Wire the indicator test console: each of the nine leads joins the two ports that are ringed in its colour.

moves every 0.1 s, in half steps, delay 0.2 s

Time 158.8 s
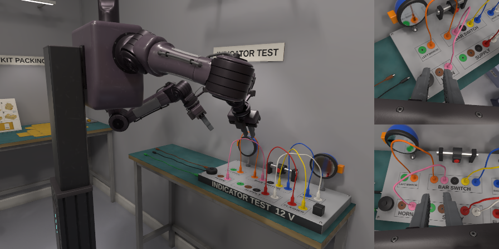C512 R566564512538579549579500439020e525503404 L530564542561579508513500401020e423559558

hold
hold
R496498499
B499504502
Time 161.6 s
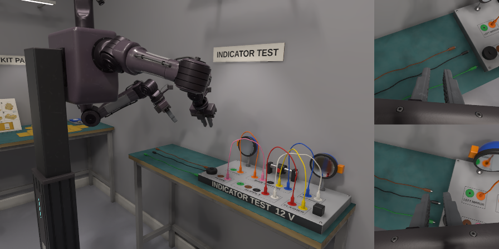C512 R528566562531579553590494457024e505504450 L487566590557580518525503403020e378559585

R501550496481474473500 L465546555518518515508
R499556496477470467500 L460554565521522519500
R500558494474468464500 L456558573525524519500
R499556496471468463500 L455560575527526519500
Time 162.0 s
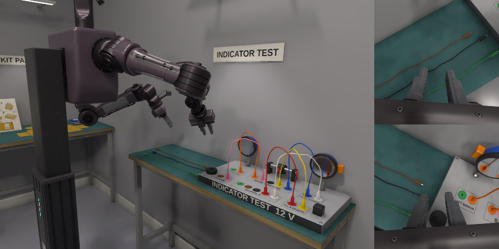C512 R529578561537580547593471477026e505508452 L480576602551583521511518402028e372558591

R497554497471468461503 L456560577528528522500
R497548499469468462500 L459556576529528524500
R498544501467468464500 L464550570529528526500
R499538503466470465500 L466546564531528532500
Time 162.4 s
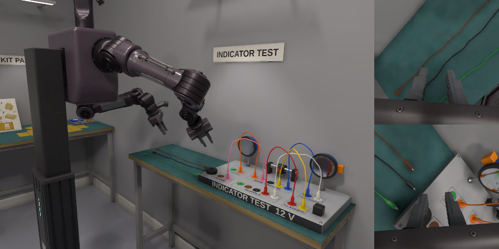C512 R529590560549578540582444509026e505514456 L471589619542586529486538409028e363550609

R497534503464472465500e512516542 L468544558533528536500
R496532508460472469500 L472540551529526539500
R499530509457474472500 L474536544528522541500
R497530509454478475500 L476532535527520544500
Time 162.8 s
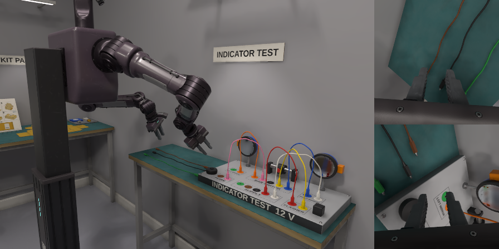C512 R529598561560574531561433543029e507518464 L464600632526587542456550426028e365544618

R497530511453480477500 L476530531524520549500
R498528513450482480500 L475528527522518550500
R498528513448484483500 L476526523520514550500
R498530513448484487500 L475526521518514551500
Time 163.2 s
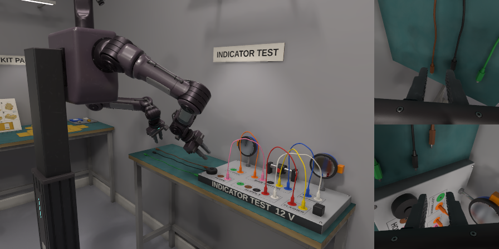C512 R529605564569571515540446574029e507525479 L459607640503583556429541443028e376543617

R500530513446486490500 L475526519518514551500
R499528511451488491500 L478522517517512545500
R499524511458490493500 L482520514512510538500
R501518508465492495500 L483516512508508531500e553484487
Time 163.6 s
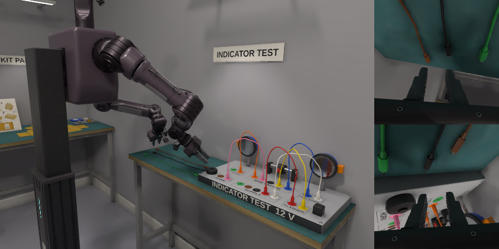C512 R529612567575567495527476593029e500534494 L454613644480571567412517456028e389543613

R500514506472494497500 L486512509506506525500
R499510504480496498500 L491506505506504517500
R499506503487496500500 L494502502503502510500
R498502501494498500500
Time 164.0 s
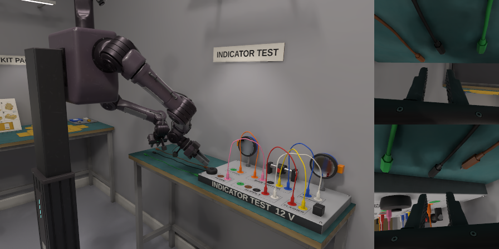C512 R530616569577562485522497598029e496537504 L452616647470562572408501461028e397541610

R497498499
hold
hold
L497506497
L497516497
